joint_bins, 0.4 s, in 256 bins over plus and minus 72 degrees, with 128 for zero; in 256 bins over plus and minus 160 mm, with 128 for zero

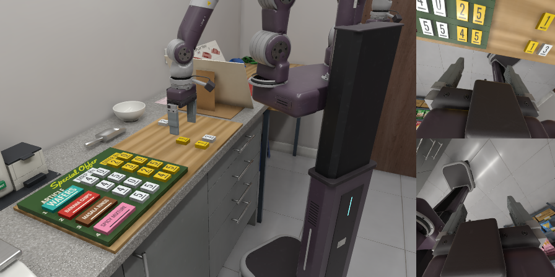R joints 82 -2 3 135 0 44 -82, 95 -432 1223, 0 0 -100, 0 -100 0, 94. L joints 82 -4 55 98 1 30 -52, 102 489 1095, 1 1 -100, 52 -86 0, 94. Torso joints 878. Base. Camera -715 901 1493, 76 -47 -44, -53 -85 -2

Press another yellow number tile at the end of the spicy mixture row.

128 127 130 127 128 128 128 255 128 127 120 136 128 129 128 255 128 128 128 128
